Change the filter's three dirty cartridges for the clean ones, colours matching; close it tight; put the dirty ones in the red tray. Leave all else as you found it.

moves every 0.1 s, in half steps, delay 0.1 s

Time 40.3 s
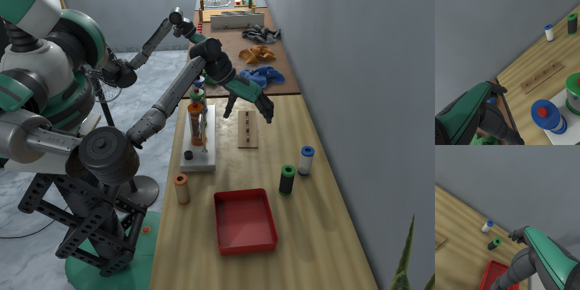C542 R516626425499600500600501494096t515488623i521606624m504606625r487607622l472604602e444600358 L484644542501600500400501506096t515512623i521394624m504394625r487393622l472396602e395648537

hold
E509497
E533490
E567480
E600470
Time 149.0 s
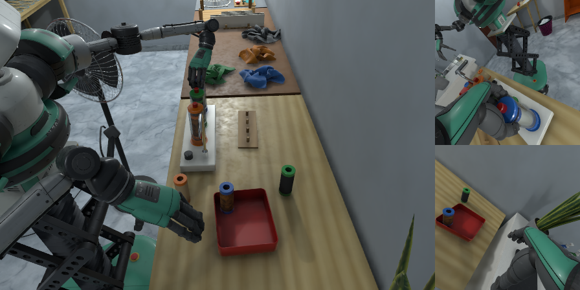C542 R471626335499600500600501500096t515488623i521606624m504606625r487607622l472604602e392595271 L475655527500600500548500588051t517486624i522420626m504420626r487429622l472413610e417602511

Lt499503500i500499500m500499500r500497500l500497500
Lt499503500i500499500m500498500r500496500
Lt500506500i500496500m500495500r500494500l500496499
Lt499507499i499492499m500493499r500486500l500493497
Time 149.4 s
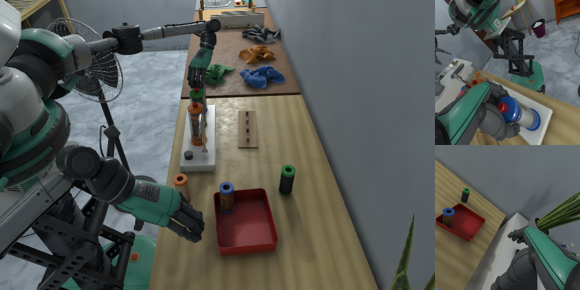C542 R471626335499600500600501500096t515488623i521606624m504606625r487607622l472604602e392595271 L475655527500600500551499586056t517489625i523417626m504418626r487426622l472411609e418601510

Lm500495499r500487500l500494498
L500500500500482500500t499503500i499498500l500498499
L500500500500440500500t499501500r500496500l500501501e450496534
L497502501500404500500l500503501
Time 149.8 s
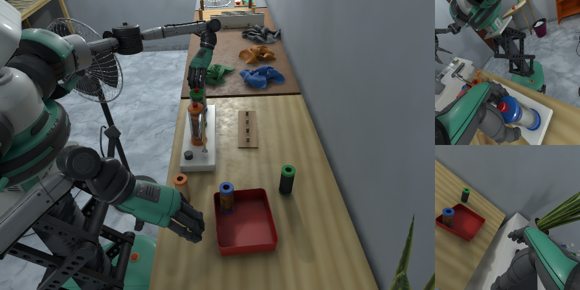C542 R472626335499600500600501500096t515488623i521606624m504606625r487607622l472604602e392595271 L476655527500600501542499591069t516495624i521410625m504411625r487412622l472406607e414601513

L496502500498388499500t499499500l500503501
L497498501499386497500l500502501
L498498499499386497500
L499498497499386497500
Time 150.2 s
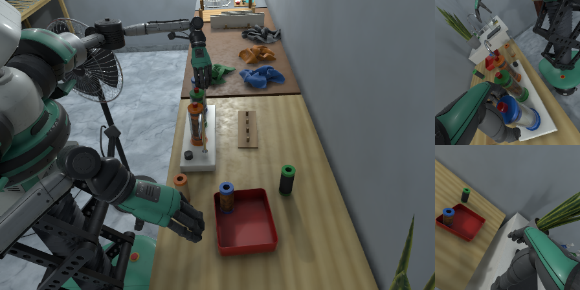C542 R471626335499600500600501500096t515488623i521606624m504606625r487607622l472604602e392595271 L475655527500600501465499594068t515495624i521412626m504411625r487411622l473411609e390598524

L499498497501388498500
L498500499501394498500
L498500499499404497500
L499500497499416497500e455480500
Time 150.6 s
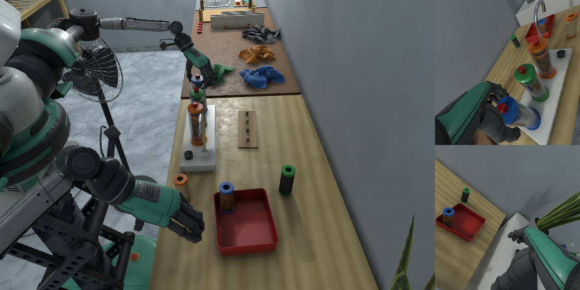C542 R471626335499600500600501500096t515488623i521606624m504606625r487607622l472604602e392595271 L475655527499600501409499541068t515495624i521412626m504411625r487411622l472409609e373590526

L501500498501422498500
L503498499501422498500
L501500498500424500500
L500498500500420500500
